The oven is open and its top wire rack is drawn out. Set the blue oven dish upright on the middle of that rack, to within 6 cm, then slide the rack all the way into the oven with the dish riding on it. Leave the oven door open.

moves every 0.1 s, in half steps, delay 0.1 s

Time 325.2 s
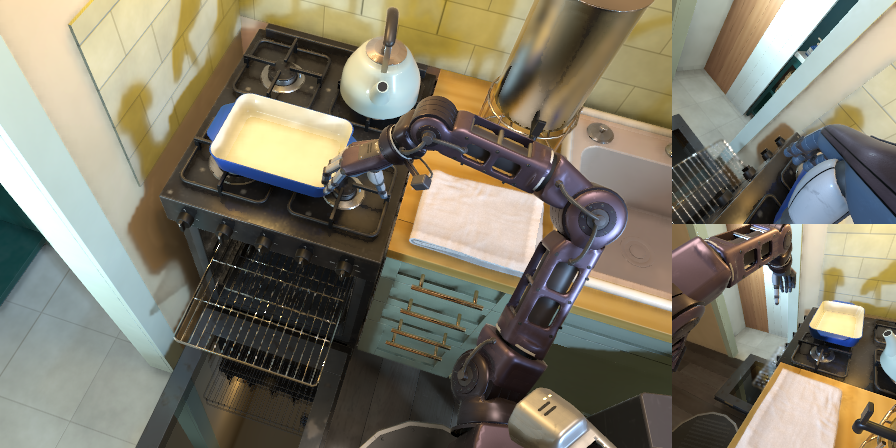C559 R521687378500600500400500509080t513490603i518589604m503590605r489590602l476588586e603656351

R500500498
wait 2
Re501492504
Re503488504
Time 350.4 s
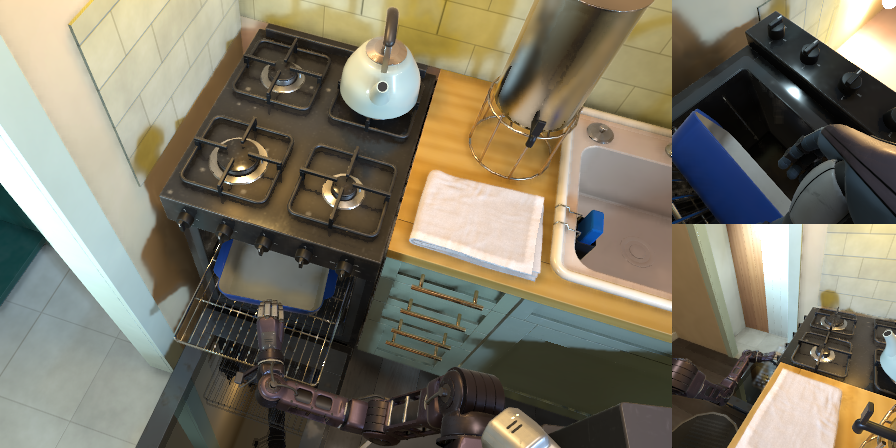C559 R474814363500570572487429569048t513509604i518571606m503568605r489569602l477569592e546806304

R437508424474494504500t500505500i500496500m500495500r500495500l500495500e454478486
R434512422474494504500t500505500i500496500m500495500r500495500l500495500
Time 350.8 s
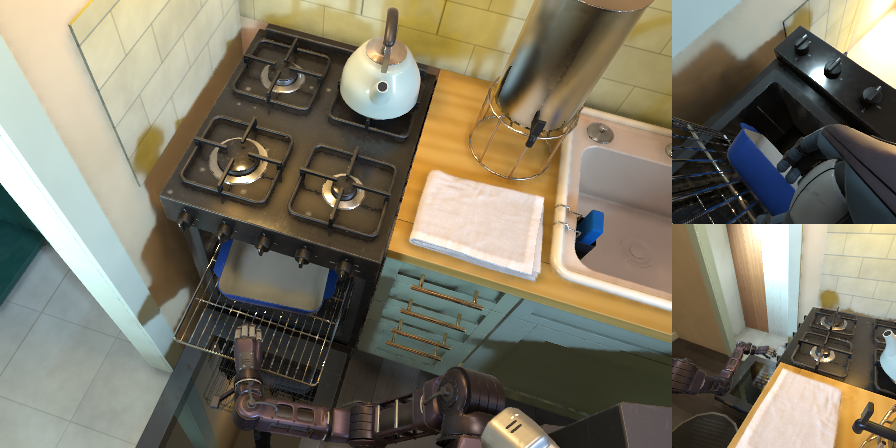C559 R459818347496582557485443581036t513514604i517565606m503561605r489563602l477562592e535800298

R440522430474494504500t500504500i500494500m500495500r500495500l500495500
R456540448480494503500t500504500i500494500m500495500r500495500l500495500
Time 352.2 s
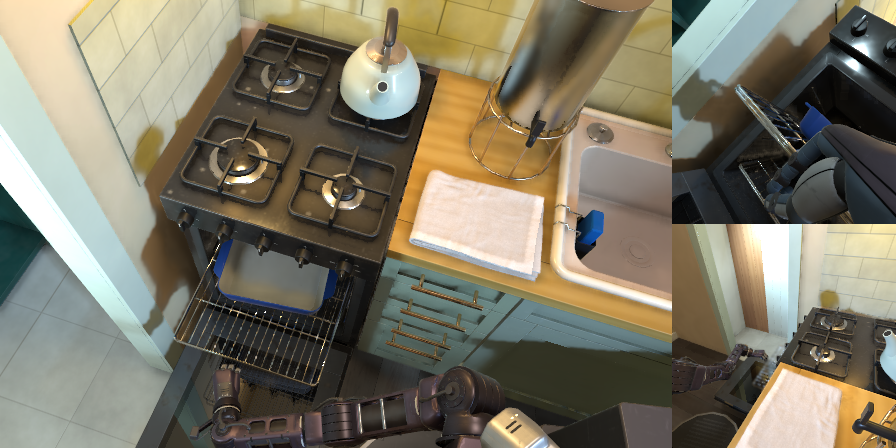C559 R451840337493588546483453587000t513532605i518542605m504542605r489543602l477543592e524792300

R498502498t500505498i500497499m500499499
Rt502515494i499492497m500496498
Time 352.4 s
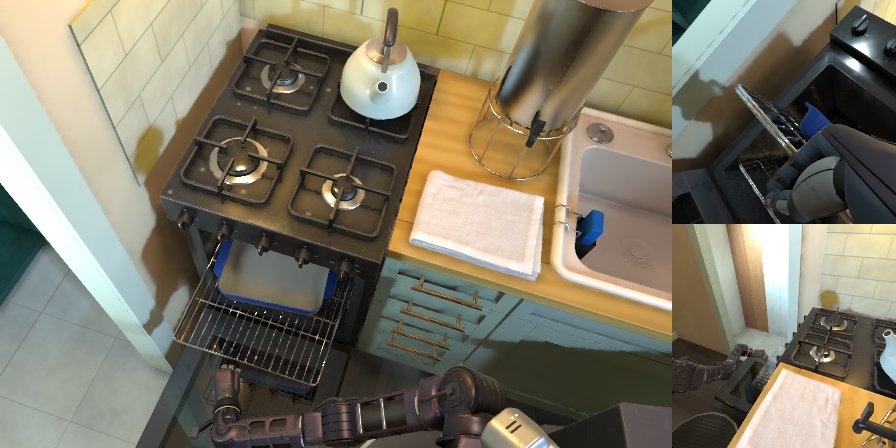C559 R451840337493588546483453587000t512534605i518543606m503541605r489542602l477543592e523791300

Rt502515494i499491497
Rt501505499i500496499m500499500
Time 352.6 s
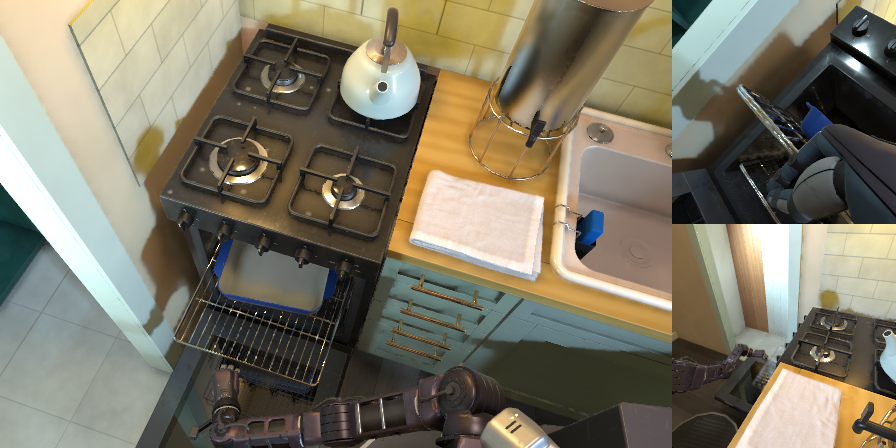C559 R450840337493588546483453587000t512536604i517542606m503540605r489542602l477543592e523791300

Rt501502499i500497499
Rt501502499i500498499m501500500
hold
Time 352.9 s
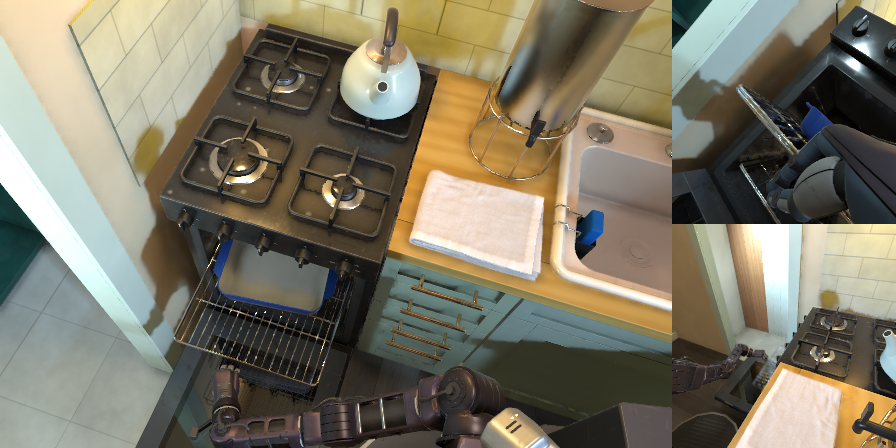C559 R450840337493588546483453587000t512534604i518541605m504541605r489542602l477543592e523791300

Rm500500499
R500498500
R503498510
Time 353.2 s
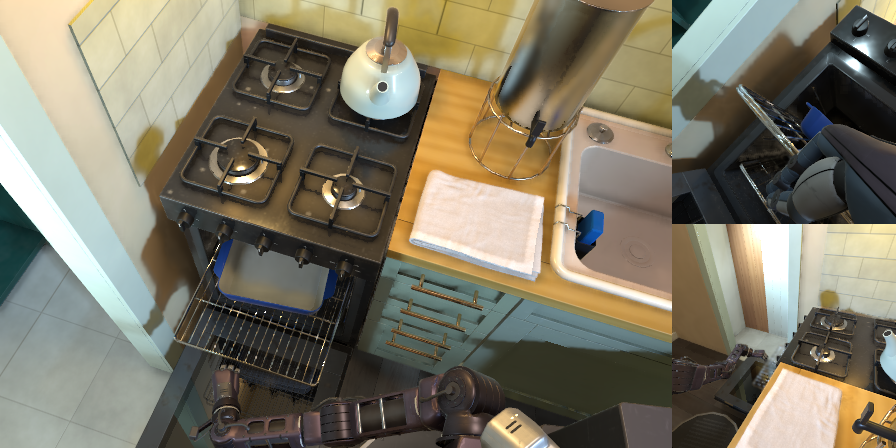C559 R450840337493588546483453587000t512533604i518540605m504541605r489542602l477543592e523791300

R507498521502500502500
R512496531505500503500
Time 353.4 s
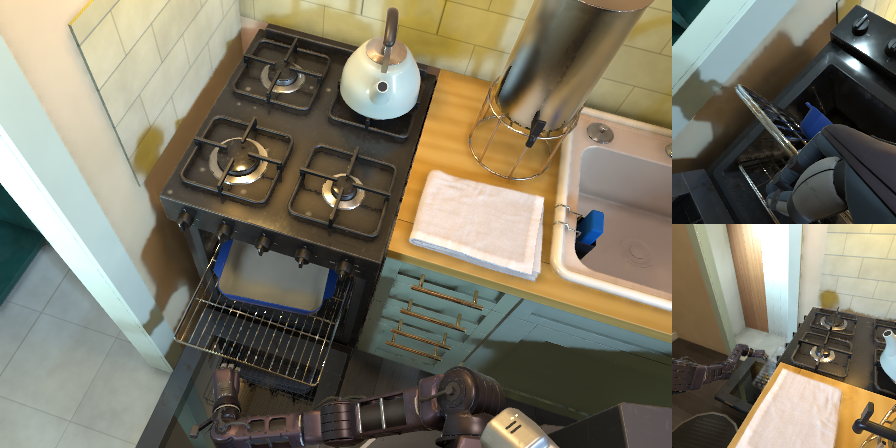C559 R451840339492588546484453587000t512533604i518540605m503541604r489542602l477543592e524792301

R513496535
R514496540504502501500
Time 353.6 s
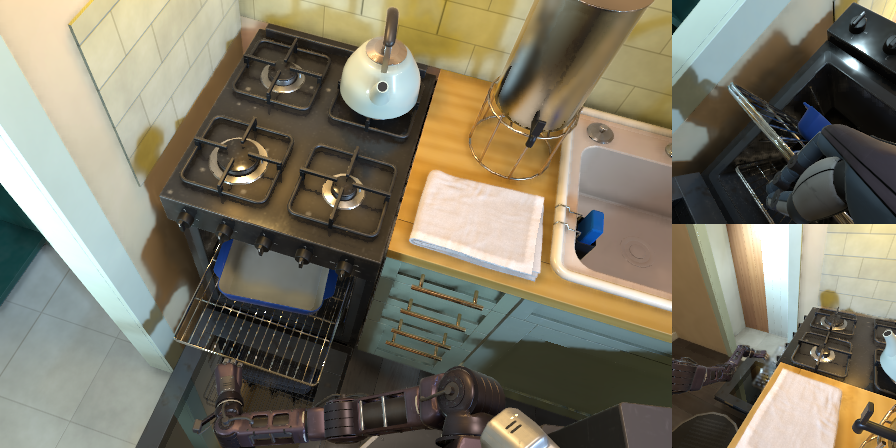C559 R452840344491587548484451586000t512533604i518540605m503541604r490541602l477543592e526794303

R515496548t500504498e515510534
R519498560i500501500
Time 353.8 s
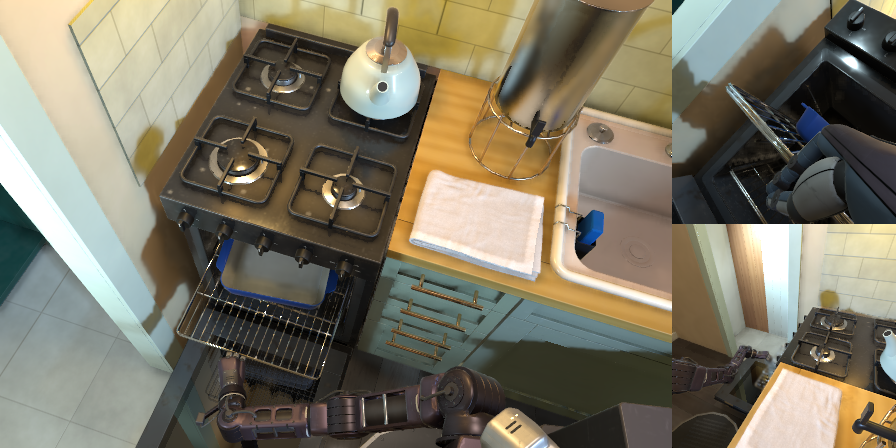C559 R454840348491587549485450585000t512533604i518540605m503541604r490541602l477543592e527795307

R522500572500502500500
R525500579
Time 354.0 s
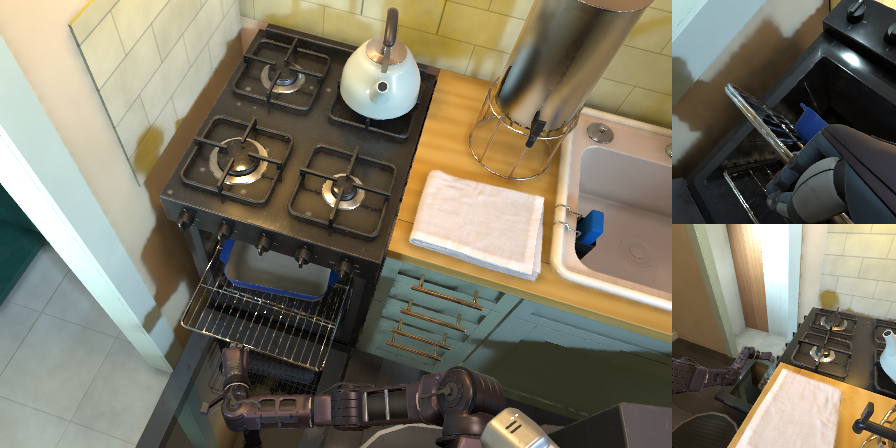C559 R457840357492587549486450586000t512533604i518540605m503541604r490541602l477543592e530796311

R525498579500502500500
R525498579500504502500
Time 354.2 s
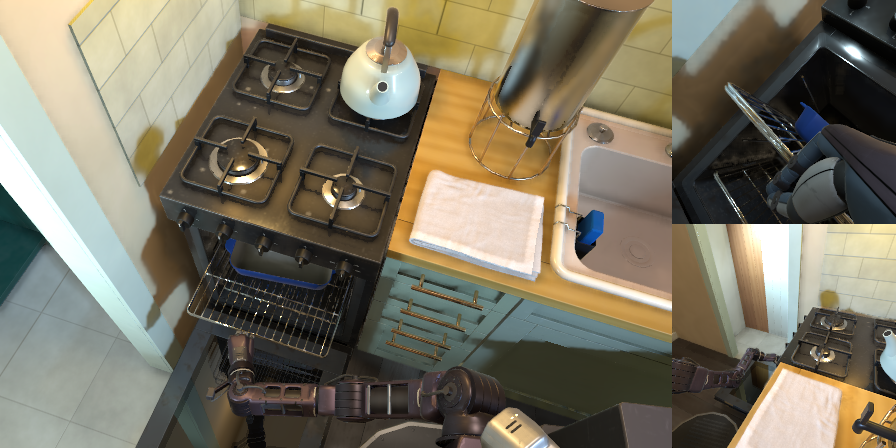C559 R459840366492587549486450586000t512533604i518540605m503541604r490541602l477543592e532797316

R525498579
R523498580500502500500
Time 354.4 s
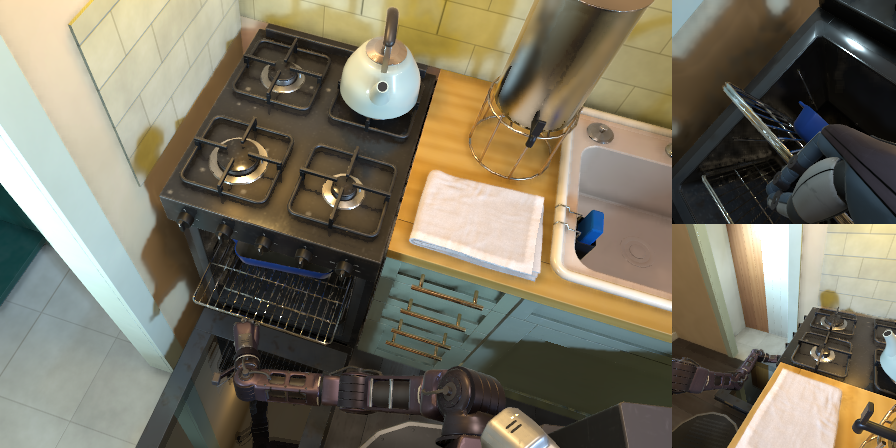C559 R461840372492587549488450586000t512533604i518540605m503541604r490541602l477543592e534797320

R523498580500502500500
R523498580502502500500
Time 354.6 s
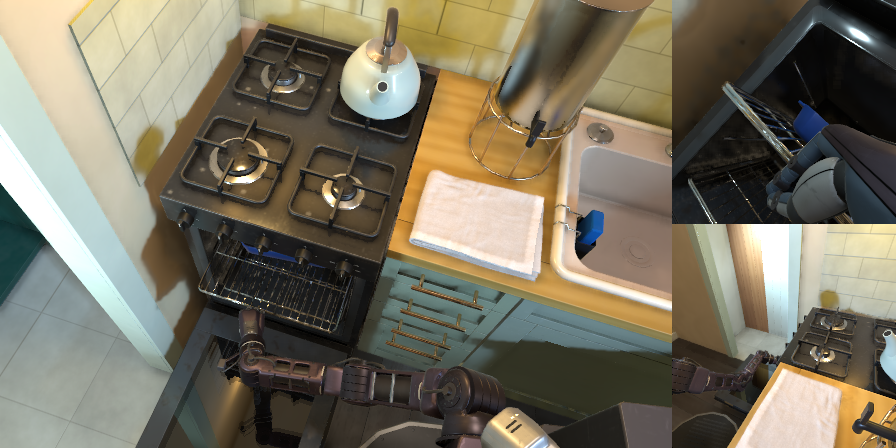C559 R464840383493587549488450586000t512534604i518540605m503541604r490541602l477543592e535796324

R525498579502504500500
R523498574
